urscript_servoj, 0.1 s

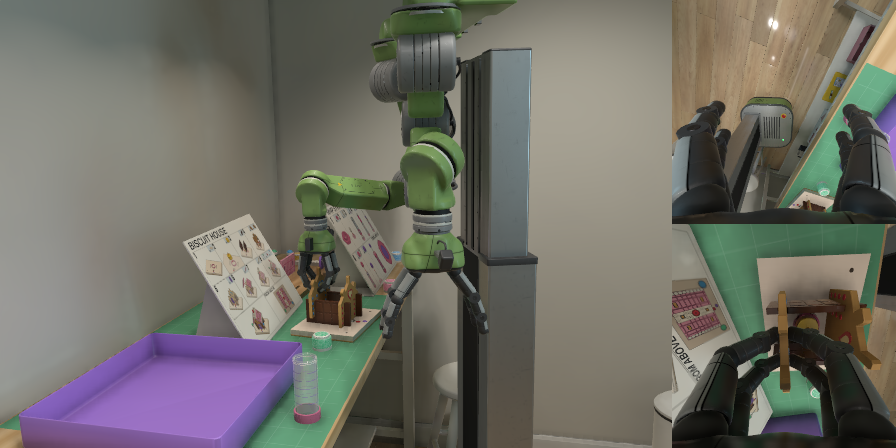R joints -26 -42 52 90 136 126 8, 307 -85 100, -2 0 -100, -90 44 2, 3, tips 18 -9 146, 18 10 146, -18 10 146, -18 -8 146. L joints 80 -46 79 75 128 138 -132, 132 493 189, 0 0 -100, 100 1 0, 126, tips 18 74 147, 18 -74 147, -18 -74 147, -18 74 147. Torso joints 834. Base. Camera 309 1351 496, -4 -99 -16, -100 4 -3
servoj([-0.4518, -0.7380, 0.8999, 1.5793, 2.3779, 2.1909, 0.1339]) # right
rq_move(250) # right
set_thumb([0.018, -0.009, 0.146]) # right
set_index([0.018, 0.010, 0.146]) # right
set_middle([-0.018, 0.010, 0.146]) # right
set_ring([-0.018, -0.008, 0.146]) # right
servoj([1.4004, -0.8114, 1.3802, 1.3128, 2.2264, 2.4115, -2.3102]) # left
rq_move(0) # left
set_thumb([0.018, 0.074, 0.147]) # left
set_index([0.018, -0.074, 0.147]) # left
set_middle([-0.018, -0.074, 0.147]) # left
set_ring([-0.018, 0.074, 0.147]) # left
set_torso([0.834])
set_base([0.000, 0.000, 0.0000])

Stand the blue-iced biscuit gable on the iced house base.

servoj([-0.4504, -0.7182, 0.8565, 1.5716, 2.4102, 2.1370, 0.1648]) # right
rq_move(255) # right
set_thumb([0.018, 0.002, 0.140]) # right
set_index([0.018, -0.008, 0.138]) # right
set_middle([-0.018, -0.008, 0.136]) # right
set_ring([-0.018, 0.011, 0.137]) # right
set_base([0.000, 0.000, 0.0001])
